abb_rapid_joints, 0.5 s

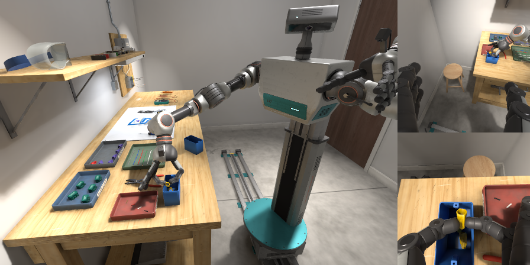R joints 75 -9 -50 12 -103 64 -151, 773 81 70, 19 54 -82, 94 -33 0, 6, tips 0 -15 128, 23 91 139, 0 9 131, -23 83 143. L joints -12 78 76 142 -84 90 -59, 353 365 414, 86 -12 -50, -19 -98 -9, 126, tips 0 76 145, 23 -74 147, 0 -74 147, -23 -74 147. Torso joints 753. Base. Camera 908 616 543, -40 -80 -44, -89 46 -2
T_ROB_R: MoveAbsJ [74.8,-8.8,-50.5,12.4,-103.4,64.0,-151.1], vmax, fine, tool0;
T_ROB_R: g_MoveTo 5.8;
T_ROB_R: Set_thumb [0.0,-14.7,128.4];
T_ROB_R: Set_index [23.0,91.2,138.6];
T_ROB_R: Set_middle [0.0,8.9,131.2];
T_ROB_R: Set_ring [-23.0,82.8,142.9];
T_ROB_L: MoveAbsJ [-12.4,77.8,75.9,142.0,-84.5,90.3,-59.4], vmax, fine, tool0;
T_ROB_L: g_MoveTo 126.1;
T_ROB_L: Set_thumb [0.0,75.8,144.9];
T_ROB_L: Set_index [23.0,-74.1,146.5];
T_ROB_L: Set_middle [0.0,-74.1,146.5];
T_ROB_L: Set_ring [-23.0,-74.1,146.5];
Set_torso [752.7];
Set_base [0.0,0.0,0.0];

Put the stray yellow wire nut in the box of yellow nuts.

T_ROB_R: g_MoveTo 19.6;
T_ROB_R: Set_thumb [0.0,-23.1,129.0];
T_ROB_R: Set_index [23.0,95.7,135.1];
T_ROB_R: Set_middle [0.0,19.3,130.7];
T_ROB_R: Set_ring [-23.0,91.3,137.9];
